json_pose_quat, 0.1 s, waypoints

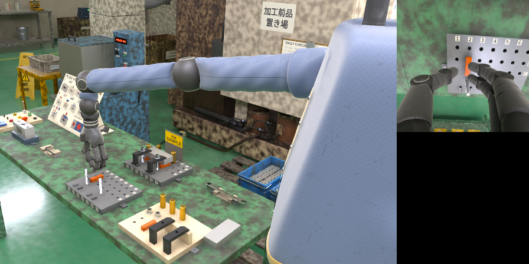R 1028 -343 71, 0 0 -100, -95 31 0, 20, tips 0 -22 176, 15 20 178, -15 21 178. Base. Camera 48 773 825, 38 -84 -38, -90 -43 4
{"arm": {"position": [1.028, -0.343, 0.071], "rotation": [0.003, 0.586, -0.810, 0.001], "gripper": 0.020, "thumb": [0.000, -0.022, 0.176], "index": [0.015, 0.020, 0.178], "middle": [-0.015, 0.021, 0.178]}, "base": [0.000, 0.000, 0.000]}

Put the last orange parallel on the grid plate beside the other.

{"arm": {"position": [0.975, -0.324, 0.101], "rotation": [0.002, 0.583, -0.812, -0.001], "thumb": [0.000, -0.021, 0.177], "middle": [-0.015, 0.020, 0.178]}}
